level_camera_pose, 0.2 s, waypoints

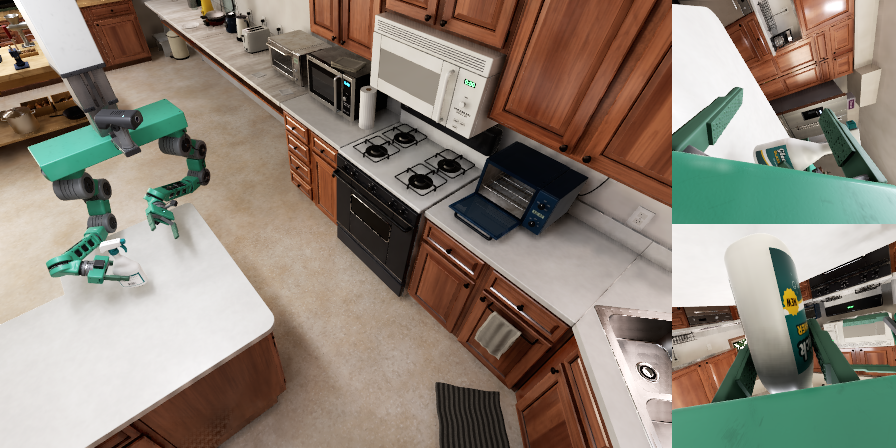R -872 1231 905, 91 38 16, -17 0 98, 57. L -750 1154 1065, 47 5 -88, -50 -81 -32, 104. Base. Camera 1394, 0 72 69, 100 0 0
R282808476591538516483500598057 L312789516547505412450419468104 B500500500

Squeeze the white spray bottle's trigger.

R282807476591538516483500598044 L313788516547505412450419468104 B532511514
